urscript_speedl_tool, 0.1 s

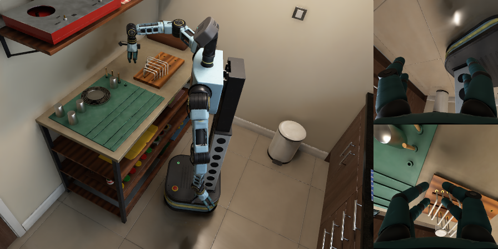R -270 1118 1679, 0 100 0, 3 0 100, 23, tips 18 -20 131, 19 20 131, -19 19 131, -19 -19 131. L 273 1647 910, 32 95 3, -64 19 74, 112, tips 19 66 131, 19 -66 131, -19 -66 131, -19 66 131. Base. Camera 2128, 7 72 69, 100 -10 0

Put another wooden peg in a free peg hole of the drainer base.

speedl(in_tool([0.107, -0.068, 0.022, 0.01, -0.03, -0.67]), a=5) # right
rq_move(199) # right
set_thumb([0.000, 0.000, 0.000]) # right
set_index([0.000, 0.000, 0.000]) # right
set_middle([0.000, 0.000, 0.000]) # right
set_ring([0.000, 0.000, 0.000]) # right
speedl(in_tool([0.000, 0.000, 0.000, 0.00, 0.00, 0.00]), a=5) # left
rq_move(0) # left
set_thumb([0.000, 0.000, 0.000]) # left
set_index([0.000, 0.000, 0.000]) # left
set_middle([0.000, 0.000, 0.000]) # left
set_ring([0.000, 0.000, 0.000]) # left
set_base([0.000, 0.000, 0.00])
